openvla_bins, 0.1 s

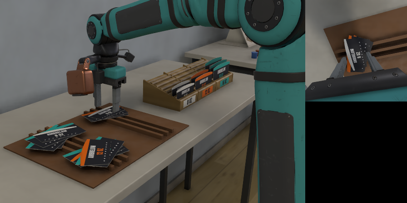R -135 10 1101, -2 94 35, 82 22 -53, 60. Camera 430, 2 -94 -34

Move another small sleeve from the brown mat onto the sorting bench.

127 132 129 128 128 128 138
